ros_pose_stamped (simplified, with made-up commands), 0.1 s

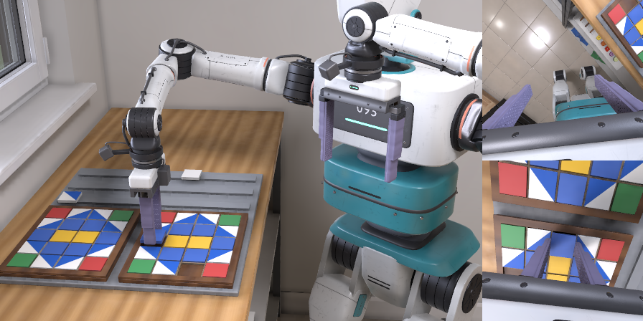R 457 -333 51, 0 0 -100, -80 -59 0, 47. L 295 79 283, 0 0 -100, 0 -100 0, 128. Base. Camera 1230 681 787, -66 -63 -41, -68 73 -2
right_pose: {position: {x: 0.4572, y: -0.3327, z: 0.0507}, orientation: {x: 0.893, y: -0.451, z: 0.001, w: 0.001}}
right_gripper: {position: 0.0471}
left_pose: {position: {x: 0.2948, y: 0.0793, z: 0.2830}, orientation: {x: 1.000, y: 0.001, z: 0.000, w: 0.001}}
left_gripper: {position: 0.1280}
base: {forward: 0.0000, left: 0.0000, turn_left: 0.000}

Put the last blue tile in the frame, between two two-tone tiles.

right_pose: {position: {x: 0.4572, y: -0.3327, z: 0.0457}, orientation: {x: 0.893, y: -0.451, z: 0.001, w: 0.001}}
right_gripper: {position: 0.0421}
